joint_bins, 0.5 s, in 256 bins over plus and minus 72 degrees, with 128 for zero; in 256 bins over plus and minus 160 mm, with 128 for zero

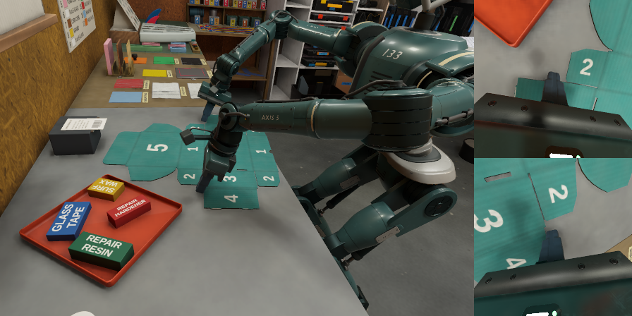R joints 100 36 -119 88 81 -54 -31, 581 -200 15, 35 1 -94, 94 -3 35, 0. L joints 97 37 -115 88 80 -57 54, 582 202 15, 34 -1 -94, -3 -100 0, 0. Torso joints 256. Base. Camera 575 746 460, -11 -83 -54, -99 8 9

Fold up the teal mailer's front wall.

138 127 128 149 129 119 143 93 132 116 134 124 143 112 130 98 127 128 128 128
